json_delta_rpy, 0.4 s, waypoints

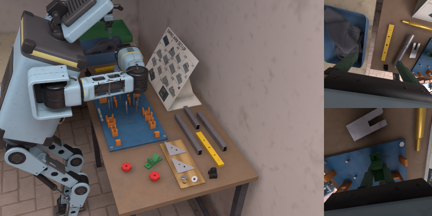R 412 100 52, 0 0 -100, 100 1 0, 26. L 402 448 210, -1 0 -100, -1 -100 0, 110. Base. Camera 92 -1390 1036, 27 76 -60, 95 -32 2

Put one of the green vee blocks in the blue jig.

{"right": {"position": {"x": 1.0, "y": -0.6, "z": -8.2}, "grip": 0.00}, "left": {"position": {"x": 0.0, "y": -0.3, "z": 0.1}}, "base": {"forward": -0.2, "left": -0.1, "turn_left": 0.0}}
